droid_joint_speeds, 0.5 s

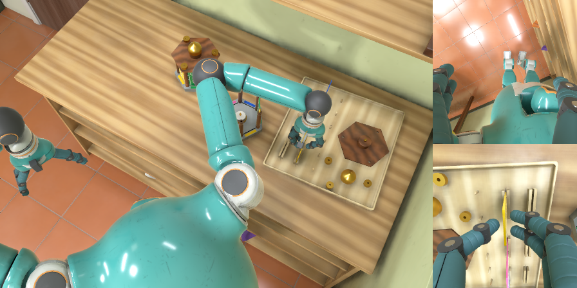R joints 109 33 109 130 89 85 4, 171 -534 109, 0 0 -100, 80 59 0, 14, tips 0 -16 145, 12 15 147, -12 15 146. L joints 131 72 -58 121 -47 106 -1, 300 146 377, 0 0 -100, 0 -100 0, 126, tips 0 75 145, 12 -74 147, -12 -74 147. Torso joints 437. Base. Camera -225 -51 1257, 41 -19 -89, -47 -88 -3

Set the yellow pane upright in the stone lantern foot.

[0.00, 0.00, 0.00, 0.00, 0.00, 0.00, 0.00, 0.97, 0.000, 0.012, 0.000, 0.000, -0.015, 0.000, 0.000, -0.010, 0.000, 0.00, 0.00, 0.00, 0.00, 0.00, 0.00, 0.00, 0.00, 0.000, 0.000, 0.000, 0.000, 0.000, 0.000, 0.000, 0.000, 0.000, 0.000, 0.000, 0.000, 0.000]
